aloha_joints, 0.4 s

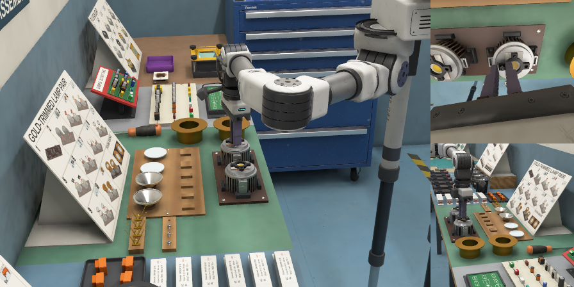R joints -45 94 90 133 87 87 84, 564 -131 87, -1 -1 -100, 14 -99 0, 14. Torso joints 581. Base. Camera 766 1242 741, -10 -90 -43, -99 12 -2
[-0.784, 1.635, 1.569, 2.324, 1.516, 1.523, 1.458, 0.13, 0.581, 0.000, 0.000, 0.000]

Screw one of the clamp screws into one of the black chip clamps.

[-0.782, 1.650, 1.577, 2.323, 1.511, 1.508, 0.540, 0.13, 0.580, 0.000, 0.000, 0.000]
